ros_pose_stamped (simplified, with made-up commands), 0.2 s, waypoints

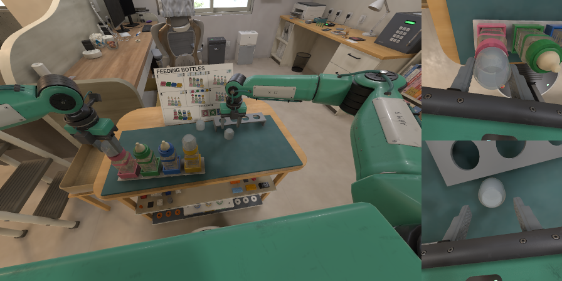R 616 -186 800, 1 0 -100, -6 -100 0, 67. L 473 285 895, 0 0 -100, -22 -98 0, 51. Base. Camera 131 -11 1284, 64 -10 -76, -15 -99 0
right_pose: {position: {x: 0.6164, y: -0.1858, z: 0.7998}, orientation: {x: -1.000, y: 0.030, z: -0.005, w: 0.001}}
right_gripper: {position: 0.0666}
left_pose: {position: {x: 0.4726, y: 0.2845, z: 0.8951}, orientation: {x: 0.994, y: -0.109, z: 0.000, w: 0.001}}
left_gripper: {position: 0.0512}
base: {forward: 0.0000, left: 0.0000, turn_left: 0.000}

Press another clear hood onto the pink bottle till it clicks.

right_pose: {position: {x: 0.6163, y: -0.1859, z: 0.7998}, orientation: {x: -1.000, y: 0.030, z: -0.005, w: 0.001}}
left_pose: {position: {x: 0.4724, y: 0.2848, z: 0.8863}, orientation: {x: 0.994, y: -0.109, z: 0.001, w: 0.002}}
left_gripper: {position: 0.0404}
